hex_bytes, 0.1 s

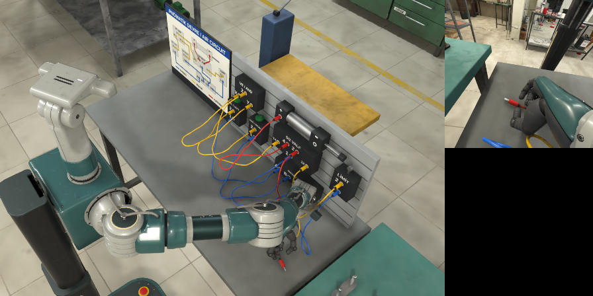R 202 1252 654, 18 89 -41, -91 -2 -42, 10, tips 17 29 106, 17 65 108, 7 43 74, -10 40 66, -21 39 59. Base. Camera 1277, 0 74 67, 100 0 0

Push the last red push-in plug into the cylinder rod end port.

7FC80280C800800800E42800800800800800800800800800800800800800800800800800800
